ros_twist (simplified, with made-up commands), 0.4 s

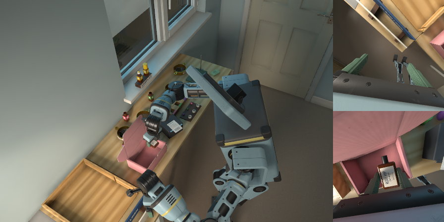R 512 -47 986, 14 -9 -99, -59 -81 -1, 45. L 459 384 1114, 0 0 -100, 0 -100 0, 110. Base. Camera 291 927 2362, 8 -66 -75, -100 -6 -6

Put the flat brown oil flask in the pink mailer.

right_twist: {linear: {x: 0.107, y: 0.131, z: -0.017}, angular: {x: -0.02, y: 0.01, z: 0.29}}
right_gripper: {position: 0.038}
left_twist: {linear: {x: 0.000, y: 0.000, z: 0.000}, angular: {x: 0.00, y: 0.00, z: 0.00}}
left_gripper: {position: 0.110}
cmd_vel: {linear: {x: 0.000, y: 0.000}, angular: {z: 0.000}}
